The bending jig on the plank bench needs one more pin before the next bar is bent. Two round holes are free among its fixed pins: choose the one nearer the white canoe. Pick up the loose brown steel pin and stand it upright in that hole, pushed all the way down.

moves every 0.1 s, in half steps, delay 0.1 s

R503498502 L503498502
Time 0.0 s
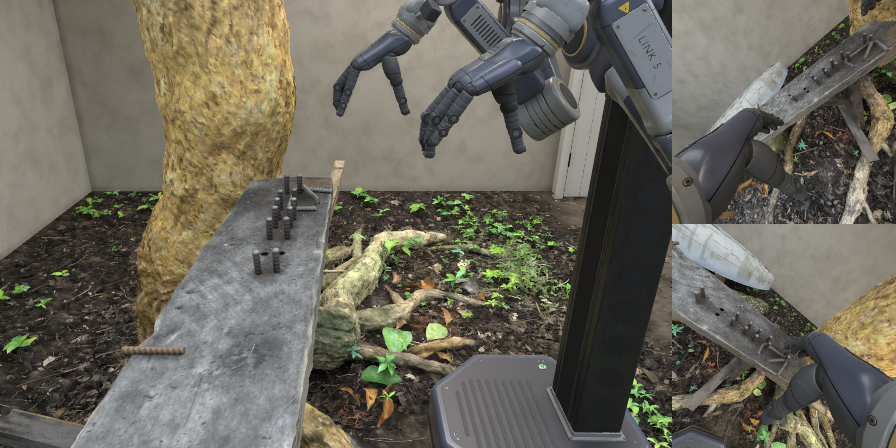C523 R511549495500600500400500504096t515488623i521606624m504606625r487607622l472604602e592551500 L539546422500600500600500496096t515512623i521394624m504394625r487393622l472396602e608555398

Lm500502500
Li498500500m500519499r500511501l500502501
Li496500500m500544485r500542494l502524507
Li495500500m501555462r502563467l506554496
R502500501 Lm502540457r503550448l507560468
Li498500500m502517470l505537455
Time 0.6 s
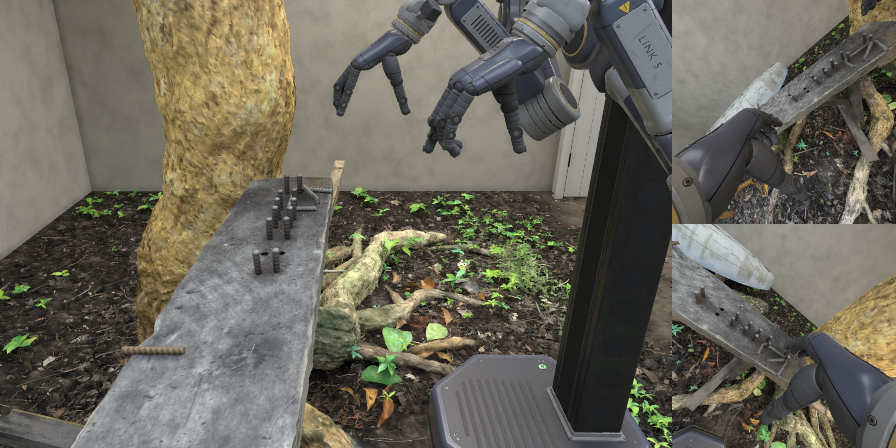C523 R511549495500600500400500504096t515488623i521606624m504606625r487607622l472604602e592551500 L540546422500600500600500496085t515512623i518395624m504429617r487424620l473412608e608555398

Ll501510465
Lm500501494l500500486
Lt500499500i500501500m500500495r500499495l500499494
L500504503499498504500t500491501i500509501
L498510503499494512500t500486501i500512501e523520520
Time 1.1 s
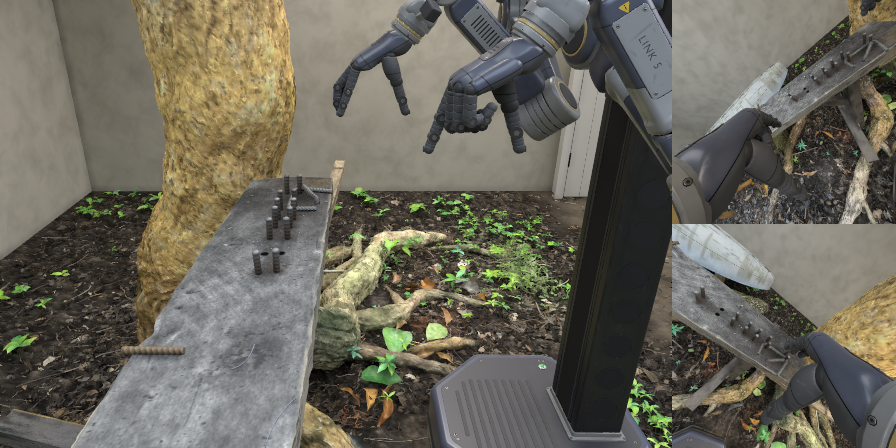C523 R511549495500600500400500504096t515488623i521606624m504606625r487607622l472604602e592551500 L540546422500600500600500496072t515512623i515395624m506457577r490461570l478462562e608555398

L492516501498488519500t500486499i500515495e536534535
L486524502500482526500t500488493i500514489e543550556
L482530501501480528500t500487485i500514483e544562574
L478532499501478528500t501490485i501511488e531574594
L474532498504478528500t501489489i501510494e508584617
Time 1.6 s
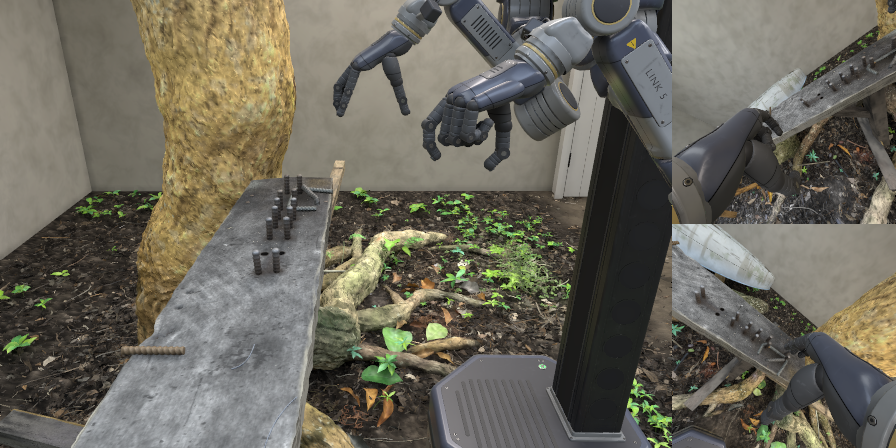C523 R511549495500600500400500504096t515488623i521606624m504606625r487607622l472604602e592551500 L535552422482598499598518509037t516490617i516419614m506457574r490460566l479461560e617566410

L472534496505478529500t501489495i501509499e486588643
L477530497505482524500t501490498i501505500e475570637
L481520498503486515500t501493500i501505500e472542605
L487516497504488511500t499502500i500503499e475524585
L488520499504490511500t500496498i502509496m500500497r500500497l500500498e477520586
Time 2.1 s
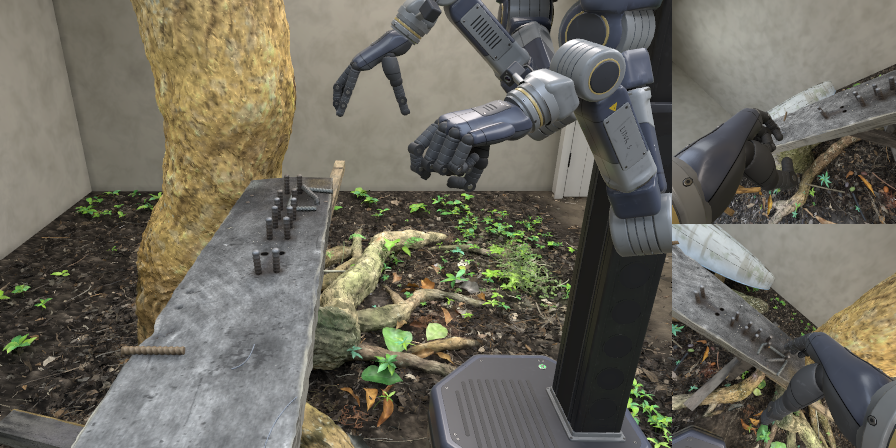C523 R511549495500600500400500504096t515488623i521606624m504606625r487607622l472604602e592551500 L527561420460592497588539527015t517475606i517432608m506457574r490460566l479461560e614585444

L485514496503490512500t500499500i500501500m500499500r499500500l501500500e478514574
L476510492503488515500t501497500m500500501r500500501e526496532
L472518491507486518500t501497499i500502500m500500501r500500501l501500500e567480501
L470528492509484517500t500499500i499499501m500500501l500500501
L463534489514480518500
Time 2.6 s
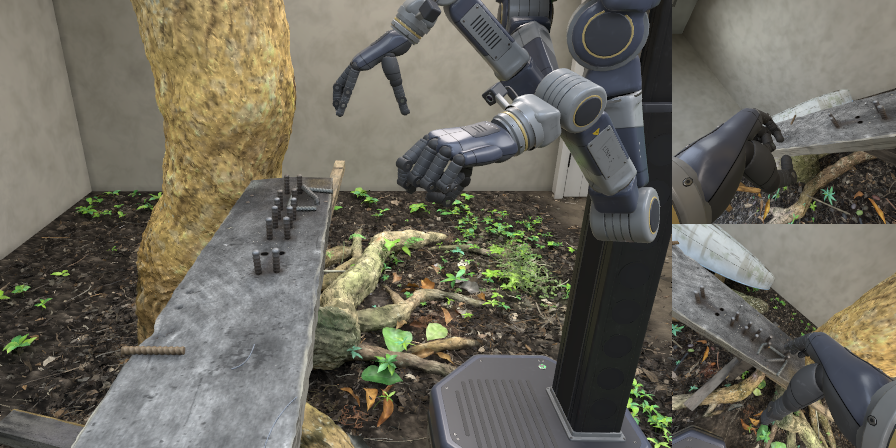C523 R511549495500600500400500504096t515488623i521606624m504606625r487607622l472604602e592551500 L521565418449586496578548539011t518472606i518435607m506457574r490460566l479461559e617586457

L451536485515476519500
L442538480518476519500i500499500
L434536477519476517500l500500499
L431534472520474513500
L427530467523474510500t500501500
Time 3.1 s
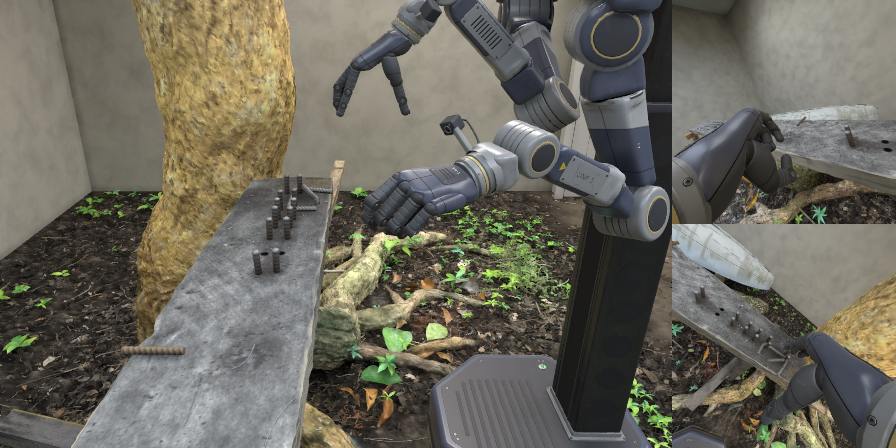C523 R511549495500600500400500504096t515488623i521606624m504606625r487607622l472604602e592551500 L505575413436577497559552562011t517471606i517434608m506456574r490460566l479461560e616587460

L424524464525474504500
L421518462524474498500
L418510459524474495500
L419506458523474493500
L420504456524474488500
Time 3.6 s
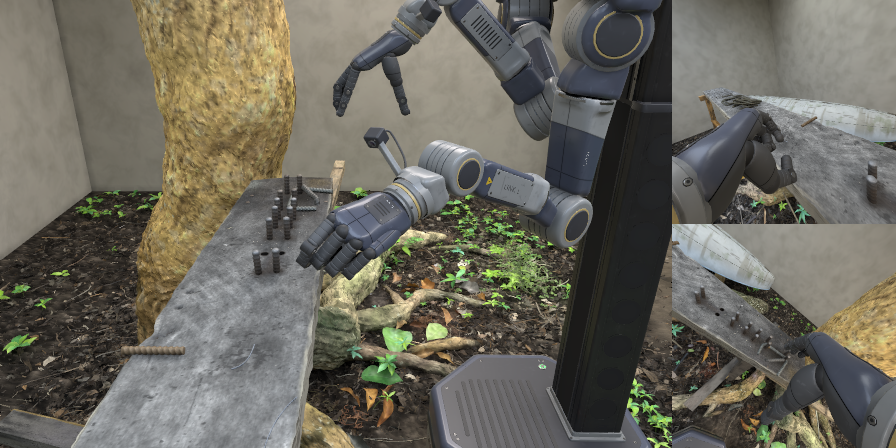C523 R511549495500600500400500504096t515488623i521606624m504606625r487607622l472604602e592551500 L485582403434575498541539583012t517472606i517434608m506456574r490460566l479461559e585589465

L422504457522476484500
L422506457521476483500
L423512456519474482500
L422520457517474481500
L425526460515476481500
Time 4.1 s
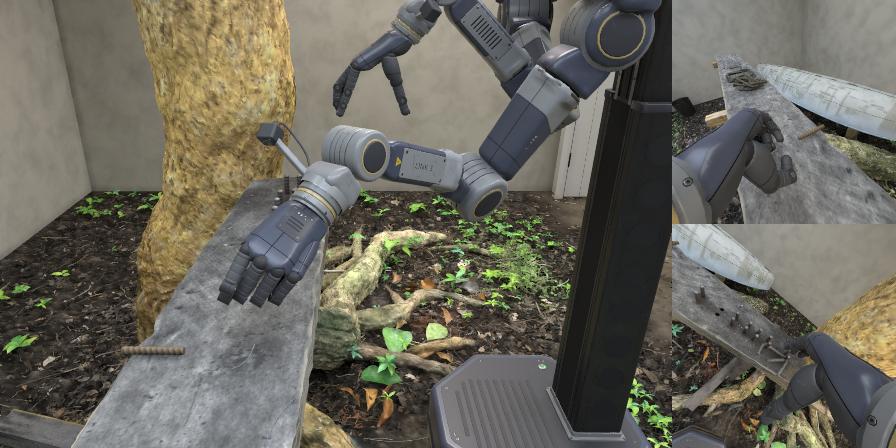C523 R511549495500600500400500504096t515488623i521606624m504606625r487607622l472604602e592551500 L462584391445583500523515596012t517472606i517434608m506456574r490460566l479461559e549574464

L437530467512478484500
L452530473510482487500
L469524484507488490500
L483514492502494494500
L494506498500496497500
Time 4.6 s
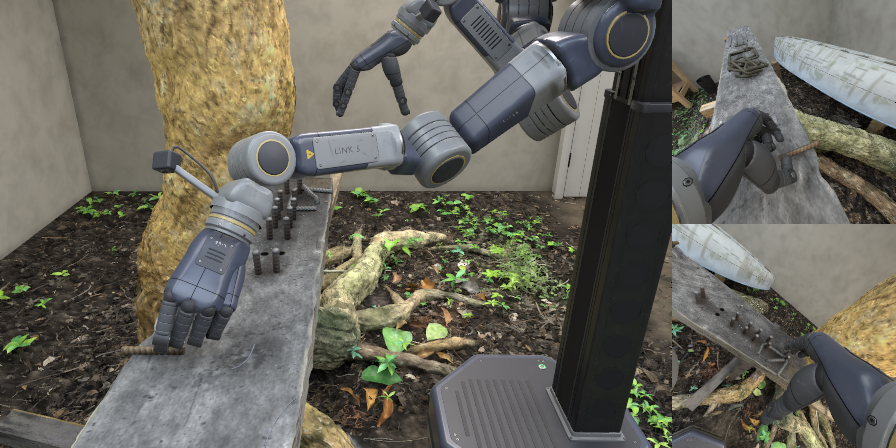C523 R511549495500600500400500504096t515488623i521606624m504606625r487607622l472604602e592551500 L444593380458591501504500600012t517472606i517434608m506456574r490460566l479461559e532555452

hold
hold
hold
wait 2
L506496505
hold
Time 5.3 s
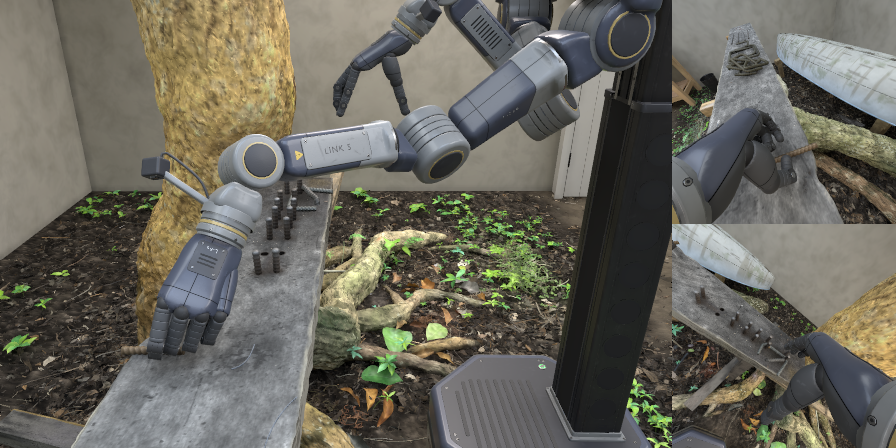C523 R511549495500600500400500504096t515488623i521606624m504606625r487607622l472604602e592551500 L443594380460591500502500600012t517472606i517434608m506456574r490460566l479461559e531554450

hold
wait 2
L503504502500502500500
L502512504
L503514502
L503510502
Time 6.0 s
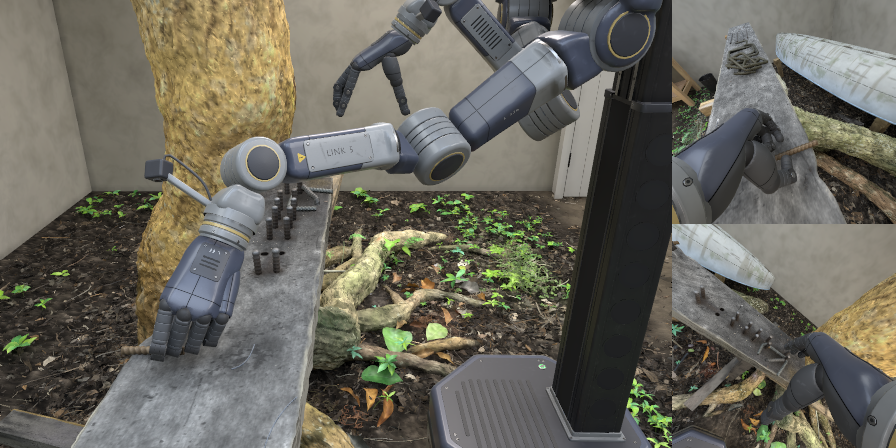C523 R511549495500600500400500504096t515488623i521606624m504606625r487607622l472604602e592551500 L444595381460592501503500600012t517472606i517434608m506456574r490460566l479461559e532555451

L503508502
L503506502
L503506502
L502504501
L502500501
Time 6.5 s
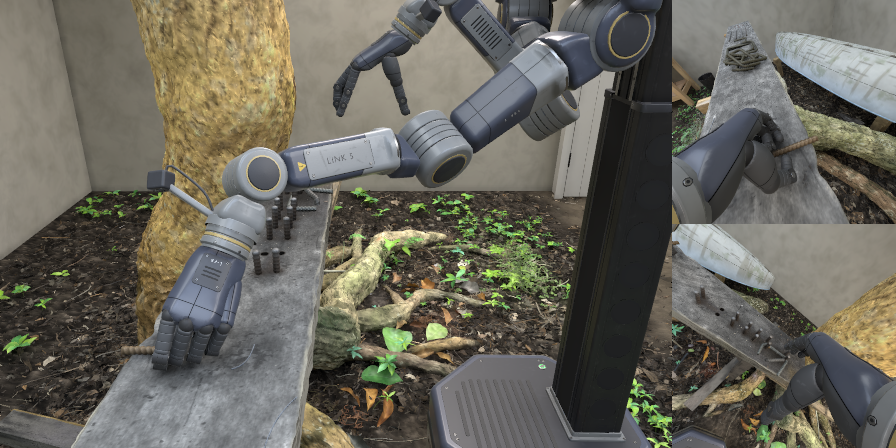C523 R511549495500600500400500504096t515488623i521606624m504606625r487607622l472604602e592551500 L444598381460592501503500600012t517472606i518434608m506456574r490460566l479461559e532555450

L502498501t500496500i500504500
Lt500495500i500505500
L503498502i500505500
Li501505500
L503500502i501505500
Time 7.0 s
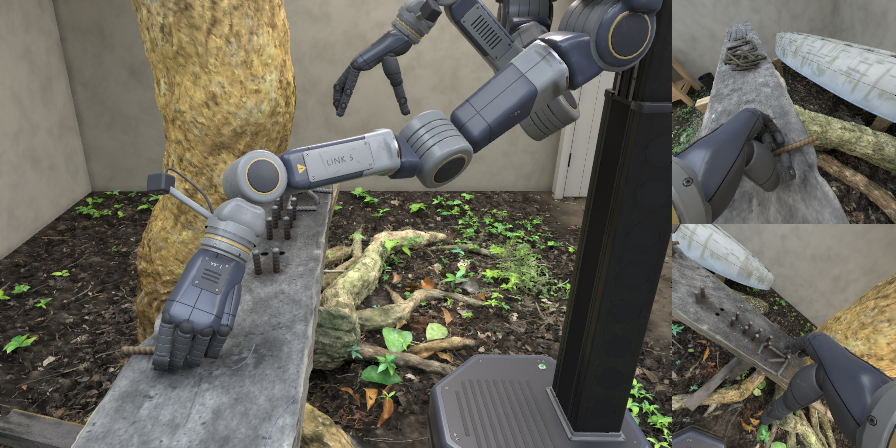C523 R511549495500600500400500504096t515488623i521606624m504606625r487607622l472604602e592551500 L444599381460591501503500600006t517468606i518438608m506456574r490460566l479461559e532555450

Lt500498500i501505500
L503502502t500497500i500505500
Lt500497500i500505500
L503504502t500501500i500501499
Lt500498499i500503498m500500498r500500499l500500499
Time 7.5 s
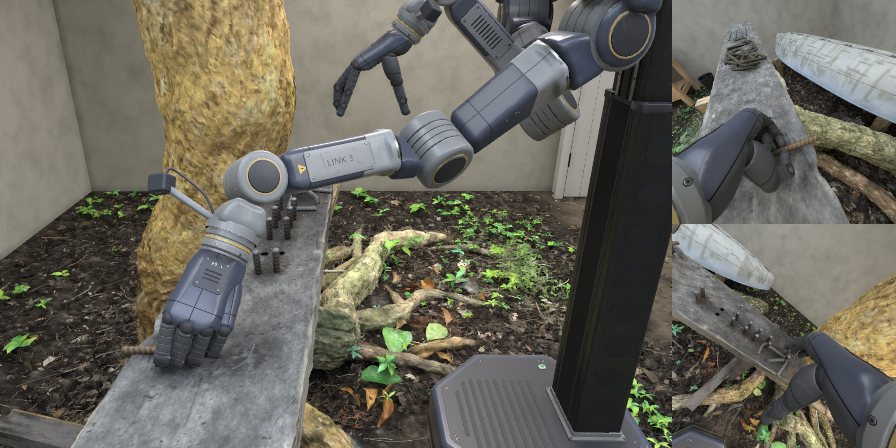C523 R511549495500600500400500504096t515488623i521606624m504606625r487607622l472604602e592551500 L444599381459591501503501600000t518466606i519445608m506456574r490460566l479461559e532556450

L503506502t500495497i501505496m500500497r500500497l501500497
Lt500494497i501506497m500500497
Lt500493497i501506497m500500497r500500497l501499497
Lt500494498m500500497r500500497
Lm500500497l500500498
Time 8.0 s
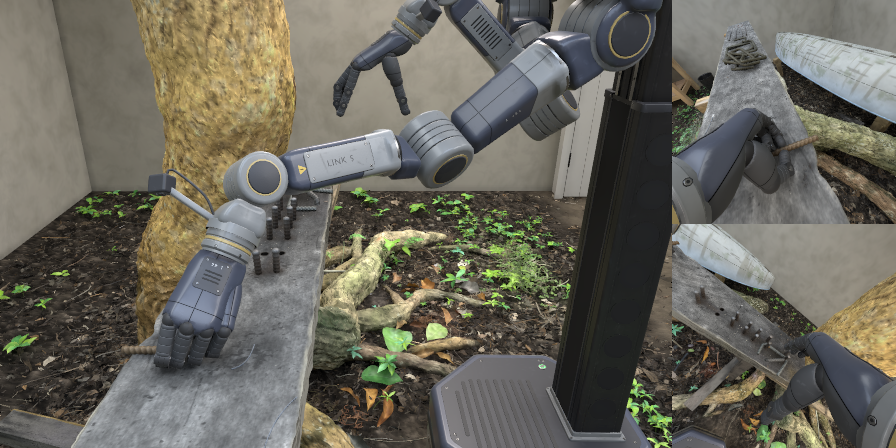C523 R511549495500600500400500504096t515488623i521606624m504606625r487607622l472604602e592551500 L444599381459591501503501600000t518465605i519445607m506456571r490460563l479460556e532556450

Lm500500497r500500497l500500498
hold
Lm500500497r500499497l500499498
L503498502
L502488504500502500500m500500497l500499498
L502474504498506499500r500499499
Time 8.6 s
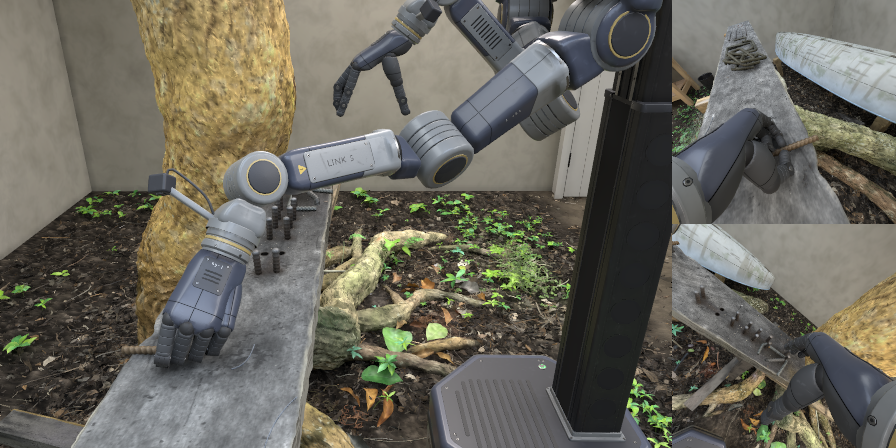C523 R511549495500600500400500504096t515488623i521606624m504606625r487607622l472604602e592551500 L444599381460591501503500600000t518465606i519445607m507456566r490459558l479459553e532556450

L504462505495510496500t501496498i501504498m500499498l500499499
L503456510491518495500t501498499i501503499r499498499
L503454512488524493500m500500501r499499500l500500501
L505456516486526492500t500498499m500500502r500500501
L507458518486526492500
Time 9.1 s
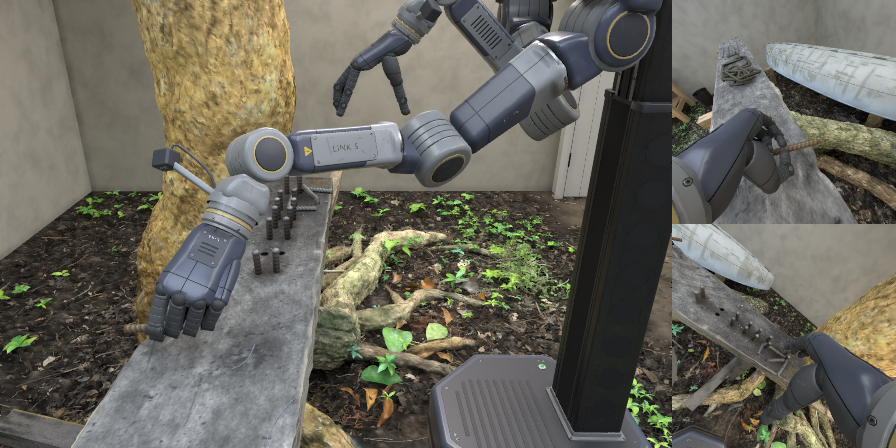C523 R511549495500600500400500504096t515488623i521606624m504606625r487607622l472604602e592551500 L444590382464593500517506598000t518465606i519445608m507455563r490458557l478458551e532556453

L506462522486526492500t500497499i500504498
L506464522486526492500t500496498i500505497m500500499r500499499
L508466526487526490500t501495498l501500499
L508470529489524491500t501494497i501506496
L506476522489518494500m500500499l500500499
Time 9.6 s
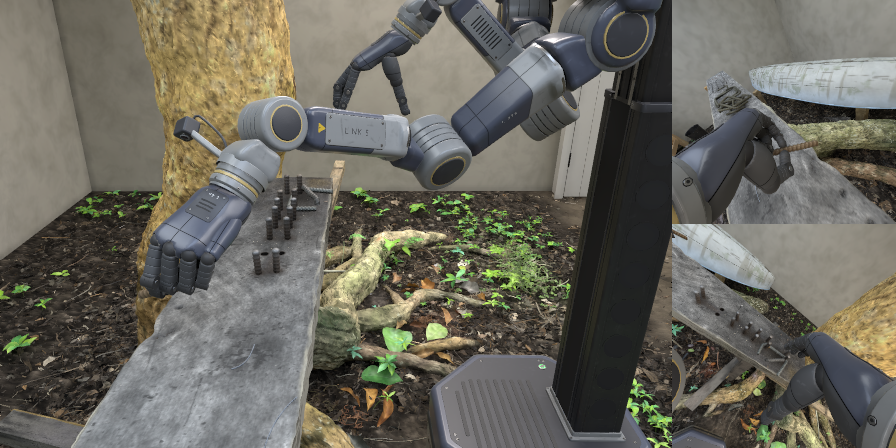C523 R511549495500600500400500504096t515488623i521606624m504606625r487607622l472604602e592551500 L446580388471596496542516590000t517465606i519445608m507455564r490457557l478459552e534558456

L505484514494512495500i501506497r499499499
L504492508497506498500t501497499i501503498
Lt500498499m500500501r500500501l501500501
hold
Lm500500502r500501502
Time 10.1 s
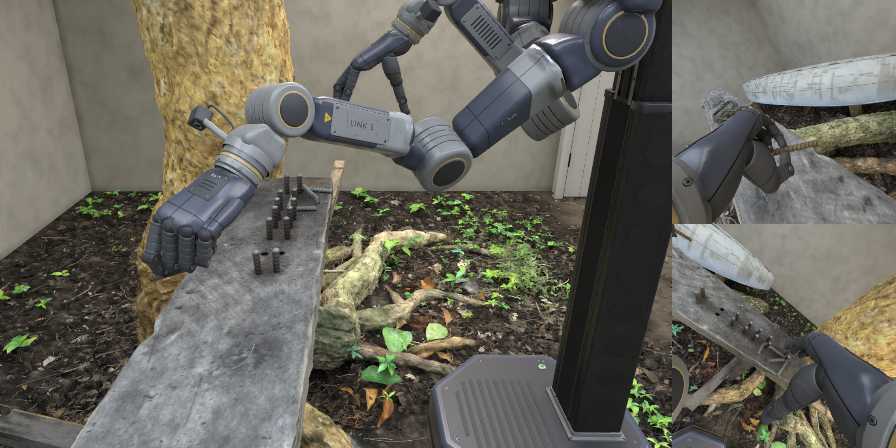C523 R511549495500600500400500504096t515488623i521606624m504606625r487607622l472604602e592551500 L446577391475596494551519584000t518465606i519445608m507455563r490457556l478459551e534560458

L502496504500502500500l500501501
L504490511498508499500
L507486518492514497500
L508482529488520493500
L511478539485526491500
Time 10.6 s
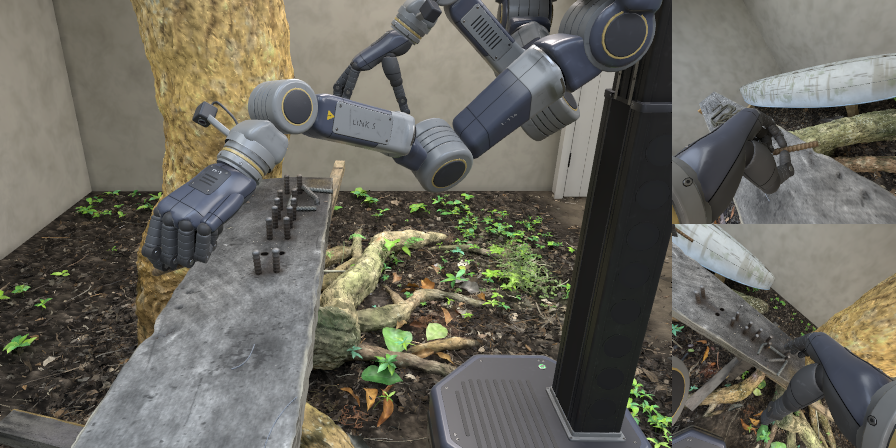C523 R511549495500600500400500504096t515488623i521606624m504606625r487607622l472604602e592551500 L447576393475597493556520580000t517465606i519445608m507455565r490458558l478460553e535561458

L511476541483530492500
L513480543485530491500
L513482545485530491500
L512486547483530489500
L513488545483530489500e512512514
